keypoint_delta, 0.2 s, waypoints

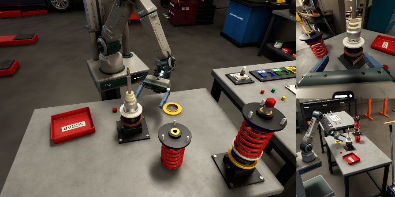R 2 503 624, -41 34 -85, -90 -1 43, 110. Base. Camera 618, 0 62 79, 100 0 0

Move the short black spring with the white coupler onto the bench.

R455507478496504500498503504 B500500500
